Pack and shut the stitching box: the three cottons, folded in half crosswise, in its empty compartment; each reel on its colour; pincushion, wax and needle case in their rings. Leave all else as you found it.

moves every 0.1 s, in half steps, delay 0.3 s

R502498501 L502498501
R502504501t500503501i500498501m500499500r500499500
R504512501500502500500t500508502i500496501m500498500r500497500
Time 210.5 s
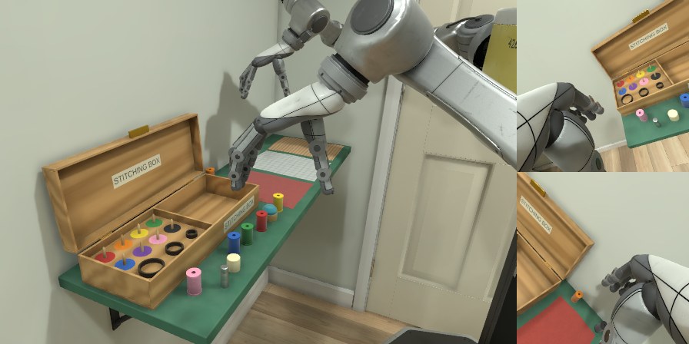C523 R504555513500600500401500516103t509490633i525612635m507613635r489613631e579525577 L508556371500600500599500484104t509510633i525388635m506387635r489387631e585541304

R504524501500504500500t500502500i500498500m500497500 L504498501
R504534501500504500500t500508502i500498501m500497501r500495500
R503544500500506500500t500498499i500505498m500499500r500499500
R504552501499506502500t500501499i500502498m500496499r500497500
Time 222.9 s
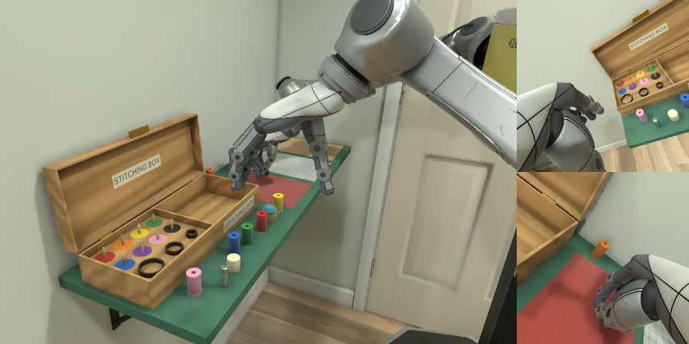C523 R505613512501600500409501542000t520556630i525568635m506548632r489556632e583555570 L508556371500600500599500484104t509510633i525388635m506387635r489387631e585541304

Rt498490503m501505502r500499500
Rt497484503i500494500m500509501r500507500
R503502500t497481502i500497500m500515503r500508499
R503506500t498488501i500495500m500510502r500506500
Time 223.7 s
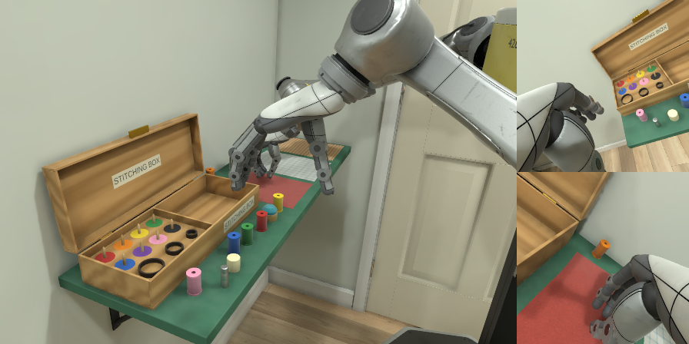C523 R505615512501600500409501542013t516535633i525565636m506564635r489565631e583556570 L508556371500600500599500484104t509510633i525388635m506387635r489387631e585541304

R502516501t498490500i500510500m500510500r500510500
R502512501t498490500i500510500m500511500r500510500
Rt498490500i500510499m500511500r500511500
Rt498490500i500511500m500511500r500511500
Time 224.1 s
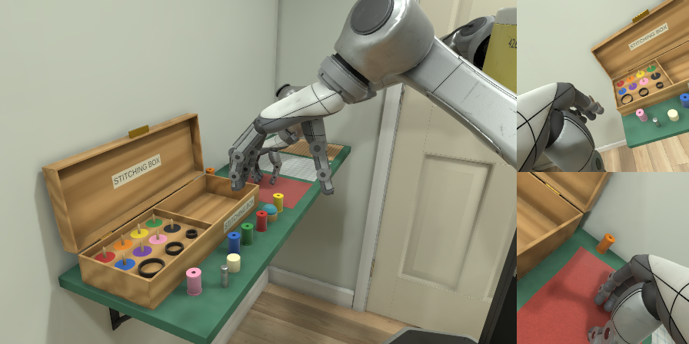C523 R505619512501600500409501542037t514524634i525577636m506577635r489578631e584558569 L508556371500600500599500484104t509510633i525388635m506387635r489387631e585541304

Rt498490500i500511500m500510500r500511500
Rt498490500i499511500m500510500r500510500
Rt498490500i499510500m500510500r500510500
Rt498489500i500510500m500511500r500510500
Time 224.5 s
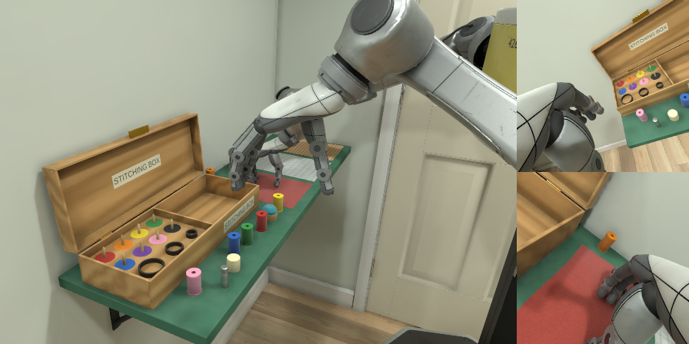C523 R505620512501600500409501542064t512511634i525592636m506591635r489592631e584558569 L508556371500600500599500484104t509510633i525388635m506387635r489387631e585541304

Rt498490500i500510500m500510500r500510500
hold
hold
hold
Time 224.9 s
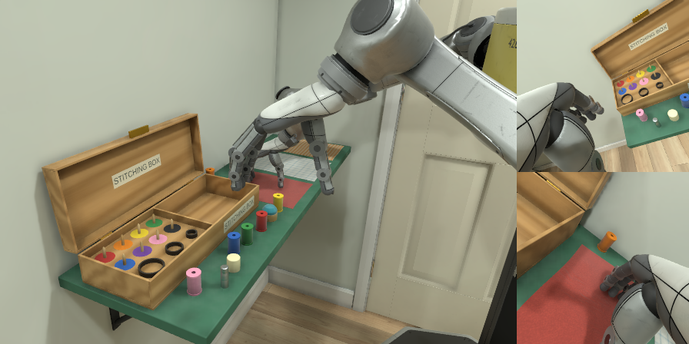C523 R505620512501600500409501542093t510496634i525606636m506605635r489606632e584558569 L508556371500600500599500484104t509510633i525388635m506387635r489387631e585541304

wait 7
R504500501
hold
R502502501
hold
R502502501
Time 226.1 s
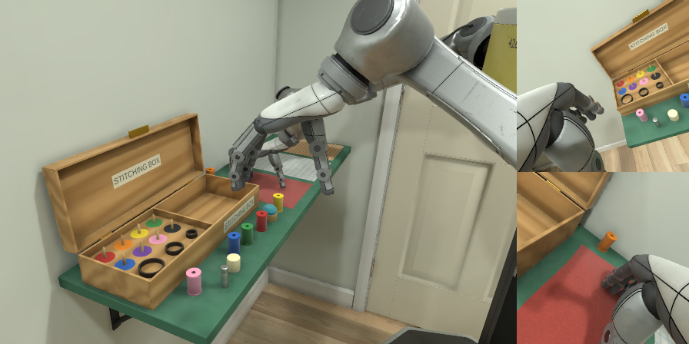C523 R505620512501600500409501542098t509494634i525609636m506608635r489609632e584558569 L508556371500600500599500484104t509510633i525388635m506387635r489387631e585541304

hold
R502502501
hold
hold
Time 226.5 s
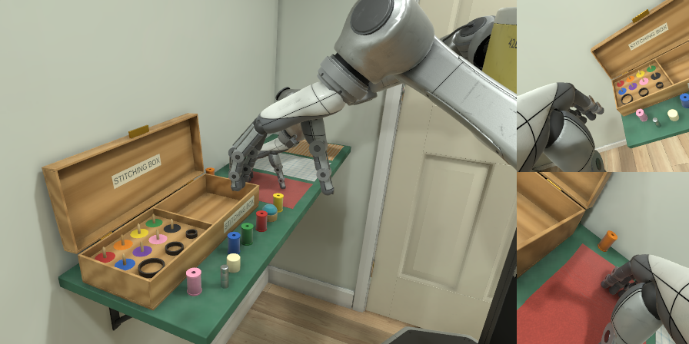C523 R505621512501600500409501542098t509494634i525609636m506608635r489609632e584559569 L508556371500600500599500484104t509510633i525388635m506387635r489387631e585541304

R503502502
Rm500501500
hold
R502502501
hold
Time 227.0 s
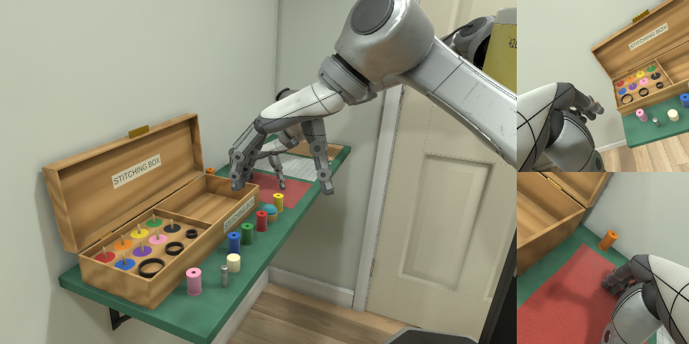C523 R505621512500600500409500542098t509494634i525609636m506608635r489609632e584559569 L508556371500600500599500484104t509510633i525388635m506387635r489387631e585541304

hold
Rm500499501
Rt501503500i500496500m500495500r500496500
Rt501506500i500493500m500492500r500493500
Rt501509500i500491500m500489500r500490500
Rt502509500i500490500m500487501r500490500
Rt502509500i500490500m500487501r500490500
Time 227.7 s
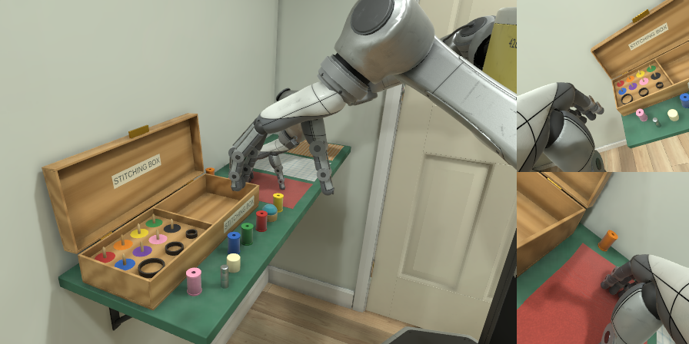C523 R505622512500600500409500542091t510498634i525604636m506607635r489604632e584559569 L508556371500600500599500484104t509510633i525388635m506387635r489387631e585541304

Rt501509499i500491499m500501500r500495500
Rt500504500i500499500m500498500
Rt500498500i501500500m500499500
Rt500500501i500498500m500495500r500496500
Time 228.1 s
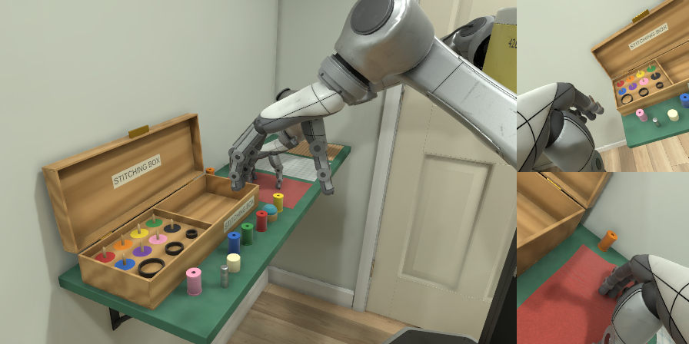C523 R505621512500600500409500542069t512510634i525591636m506600636r489592632e584559569 L508556371500600500599500484104t509510633i525388635m506387635r489387631e585541304

Rt501503500m500492500
Rt501503500m500488500
hold
Rt500509499i500493500m500497500r500498500
R504504501t501523496i499485498m500495499r500497500
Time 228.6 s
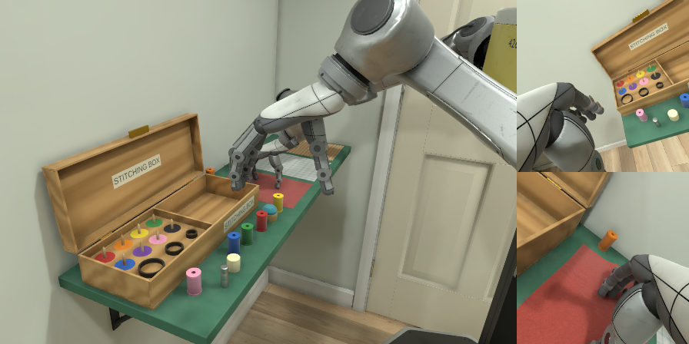C523 R505621512500600500409500542066t512511634i525589635m506598635r489589632e584559569 L508556371500600500599500484104t509510633i525388635m506387635r489387631e585541304

Rt502532493i499480497m500491499r500496500
Rt499492501i501505501m500493501r500501500
Rt496480503i501516502m500495501r500503500
R502498501500500500500i501514501
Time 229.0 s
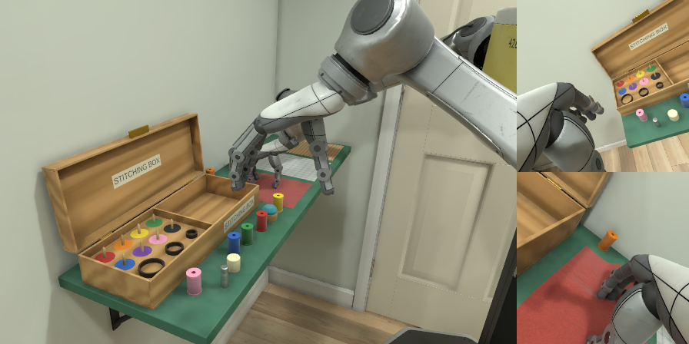C523 R505622512500600500409500542041t515528632i524578634m507593635r489586632e584559569 L508556371500600500599500484104t509510633i525388635m506387635r489387631e585541304

R502500501i500507500m500495500
Ri500502500
Rt500499500i500501500m500496500
Ri500499500
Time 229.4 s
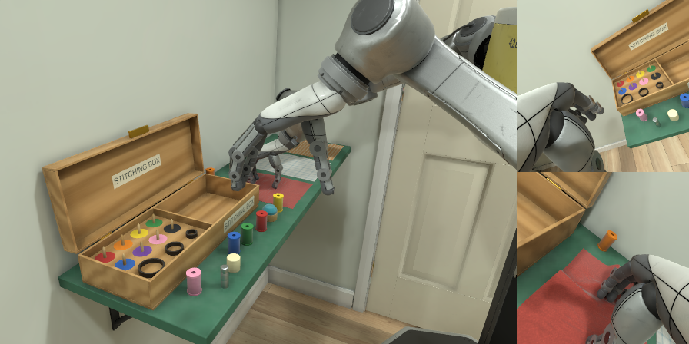C523 R505621512500600500409499542057t513515634i525588636m507589635r489588632e584559569 L508556371500600500599500484104t509510633i525388635m506387635r489387631e585541304

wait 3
Rt500497500i500503500m500501500r500503500
R502502501
R502504501m500502500
Rt500501500i500500499m500501500r500499500
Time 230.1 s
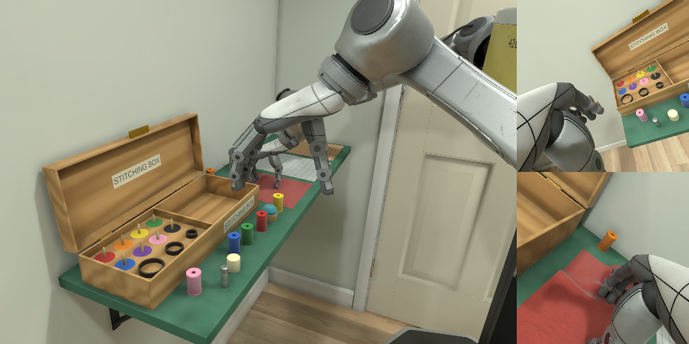C523 R505621512500600500409500542059t512513634i525589636m507588635r489589632e584559569 L508556371500600500599500484104t509510633i525388635m506387635r489387631e585541304

Rt500497500i500504500m500505500r500503500
Rt499496500i500505500m500506500
Rt499495500i500504500m500507501
Rt499495500m500506501
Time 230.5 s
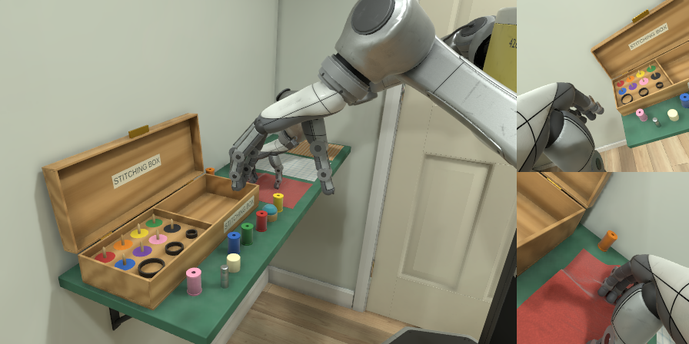C523 R505622512500600500409500542062t512512634i525591635m506589635r489591632e584559569 L508556371500600500599500484104t509510633i525388635m506387635r489387631e585541304

Ri500504500
Ri500501500
Rt499495499i500503500m500509501r500503500
Ri500504500m500510501
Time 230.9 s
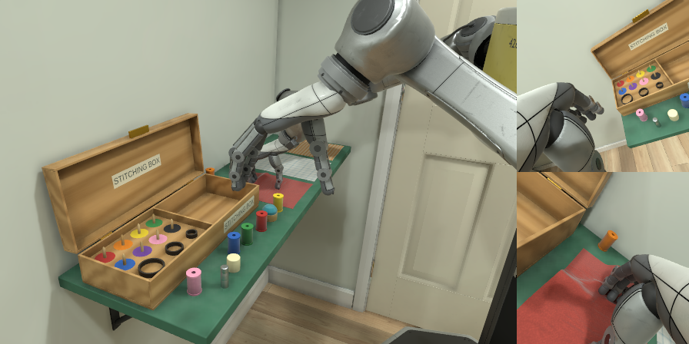C523 R505622512500600500409500542069t512508634i525594635m506592635r489594632e584559569 L508556371500600500599500484104t509510633i525388635m506387635r489387631e585541304

Rm500510501
R500504503t500501500m500509501
Rt500500501i501504500m500512501r500503500
Ri501504500m500513501
